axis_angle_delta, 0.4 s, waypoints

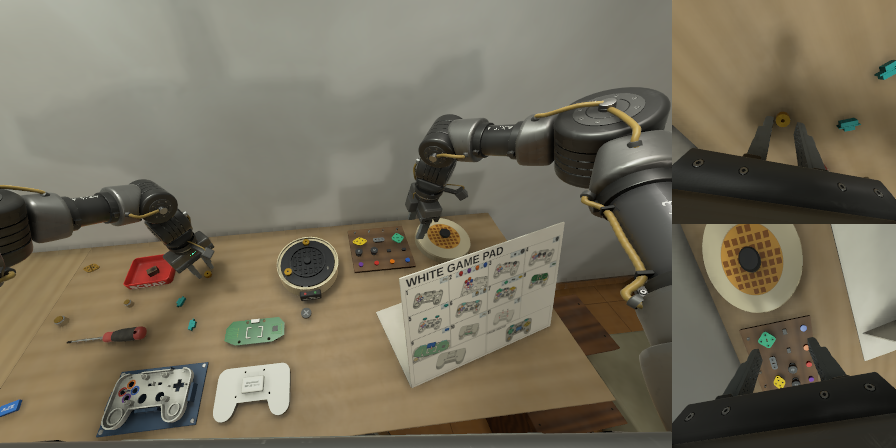R 635 -258 135, 0 0 -100, -99 -11 0, 64. L 559 383 38, -1 0 -100, -79 62 1, 30. Base. Camera 154 -25 704, 66 0 -76, -1 -100 -2

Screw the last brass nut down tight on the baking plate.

right position: 0.1 0.0 -0.1; rotation: 0.83 -0.39 -0.40 0.4
left position: 0.0 0.0 -1.6; rotation: 0.24 -0.49 -0.84 0.7; gripper: 0.0
base: 0.0 -0.1 0.0
